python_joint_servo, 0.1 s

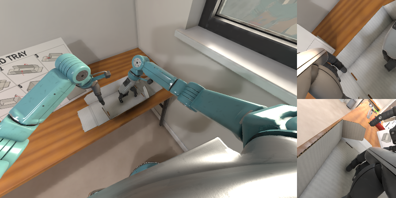R joints 57 10 -40 64 69 -85 -69, 532 -51 16, 0 0 -100, -15 99 0, 48, tips 17 3 124, 15 90 125, 6 44 74. L joints 67 19 -59 96 39 -102 66, 523 80 99, -28 -4 -96, -95 -14 28, 47, tips 16 -4 124, 15 -89 125, 6 -43 74. Torso joints 263. Base. Camera 150 -27 527, 53 -21 -82, -37 -93 0
right.servo_j([0.989, 0.174, -0.691, 1.112, 1.201, -1.477, -1.196])
right.gripper.move(0.048)
right.move_thumb(0.017, 0.003, 0.124)
right.move_index(0.015, 0.090, 0.125)
right.move_middle(0.006, 0.044, 0.074)
left.servo_j([1.162, 0.329, -1.027, 1.672, 0.688, -1.777, 1.148])
left.gripper.move(0.047)
left.move_thumb(0.016, -0.004, 0.124)
left.move_index(0.015, -0.089, 0.125)
left.move_middle(0.006, -0.043, 0.074)
torso.move(0.263)
base.move(0.000, 0.000, 0.000)

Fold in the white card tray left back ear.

right.servo_j([0.981, 0.167, -0.692, 1.075, 1.200, -1.458, -1.225])
right.gripper.move(0.046)
right.move_thumb(0.013, 0.006, 0.125)
right.move_index(0.014, 0.091, 0.125)
right.move_middle(0.006, 0.044, 0.075)
left.servo_j([1.200, 0.378, -0.989, 1.562, 0.720, -1.713, 1.021])
left.move_thumb(0.015, -0.004, 0.124)
left.move_middle(0.007, -0.043, 0.074)
